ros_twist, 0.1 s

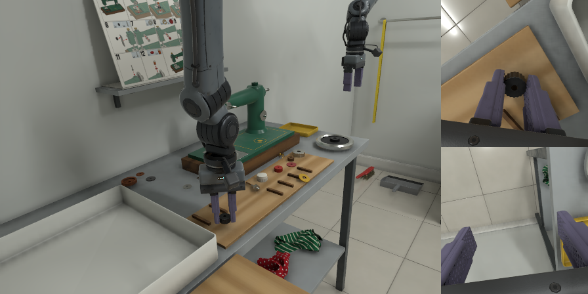R 158 -365 181, 0 0 -100, 0 100 0, 94. L 100 480 46, 0 1 -100, 70 72 0, 25. Base. Camera -324 903 449, 66 -66 -36, -73 -68 -7

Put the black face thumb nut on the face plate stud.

right_twist: {linear: {x: 0.000, y: 0.000, z: 0.000}, angular: {x: 0.00, y: 0.00, z: 0.00}}
right_gripper: {position: 0.094}
left_twist: {linear: {x: 0.069, y: -0.038, z: 0.085}, angular: {x: -0.39, y: -0.19, z: 0.00}}
left_gripper: {position: 0.019}
cmd_vel: {linear: {x: 0.000, y: 0.000}, angular: {z: 0.00}}
